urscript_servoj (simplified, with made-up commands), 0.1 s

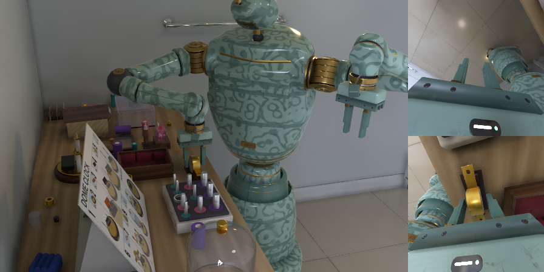R joints 95 37 -99 131 -136 102 22, 371 -120 793, -1 0 -100, 66 -75 -1, 46. L joints 132 75 -91 113 162 -142 76, 428 381 1035, 1 0 -100, -35 -94 0, 34. Torso joints 207. Base. Camera 1548 462 1493, -82 -38 -42, -43 90 1
right: servoj([1.6617, 0.6462, -1.7222, 2.2854, -2.3687, 1.7716, 0.3901])
right: rq_move(148)
left: servoj([2.3101, 1.3083, -1.5957, 1.9697, 2.8361, -2.4791, 1.3268])
left: rq_move(177)
set_torso([0.207])
set_base([0.000, 0.000, 0.0000])

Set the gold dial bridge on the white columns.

right: servoj([1.6625, 0.6441, -1.7212, 2.2862, -2.3675, 1.7734, 0.3918])
right: rq_move(240)
set_base([0.000, 0.000, 0.0003])
